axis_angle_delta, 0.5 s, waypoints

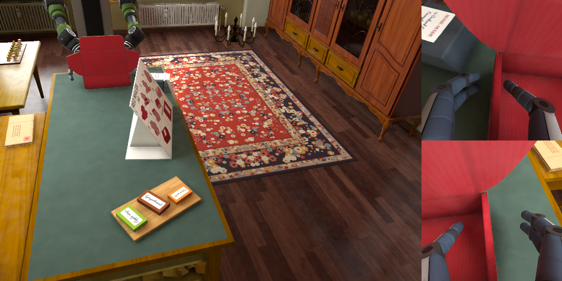R 663 -70 52, 65 -5 -75, -4 -100 4, 100, tips 0 -59 145, 12 58 146, -12 58 147. L 662 182 51, 66 4 -75, 3 -100 -2, 40, tips 0 29 145, 12 -28 147, -12 -28 147. Base. Camera 2434 101 942, -75 25 -61, 27 96 6

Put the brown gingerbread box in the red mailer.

right position: -6.1 -2.9 9.3; rotation: 0.20 0.92 0.35 1.6; gripper: 10.0; thumb: 0.0 -0.1 0.1; index: 0.0 -0.1 0.0; middle: 0.0 0.0 0.0
left position: -7.4 0.0 11.2; rotation: -0.35 -0.94 0.03 0.4; gripper: 4.0; thumb: 0.0 0.0 0.0; index: 0.0 0.0 0.0; middle: 0.0 0.1 0.0
base: 0.0 0.0 0.0
